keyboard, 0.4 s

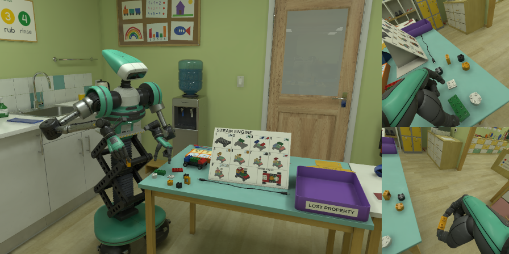R -318 502 1396, 38 91 17, 40 0 -92, 15, tips 15 26 124, 16 67 125, 6 45 62, -10 43 56, -22 42 51. L -160 573 1576, -15 94 -30, -89 1 46, 54, tips 15 1 124, 15 -94 125, 6 -44 74, -10 -40 66, -21 -39 60. Base. Camera 655, 0 23 97, 100 -1 0

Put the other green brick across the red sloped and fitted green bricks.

R> x15 L> a9 f21 s4 k5 q11 j2
